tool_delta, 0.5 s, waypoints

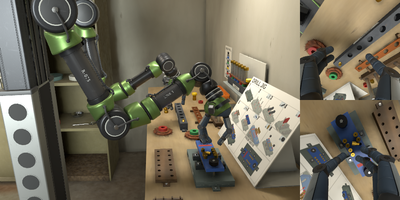R 209 421 884, -10 97 -21, -91 -1 41, 27, tips 0 -17 145, 12 34 148, -12 20 147. L 117 430 1340, 0 100 0, 75 0 66, 78, tips 0 48 146, 12 -47 147, -12 -47 147. Base. Camera 531, -1 29 96, 100 4 0

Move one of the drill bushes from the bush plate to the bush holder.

R504506495495499523504t500501499i500508499m500500500 L500500500500500500501t500500500m500500500 B500500500
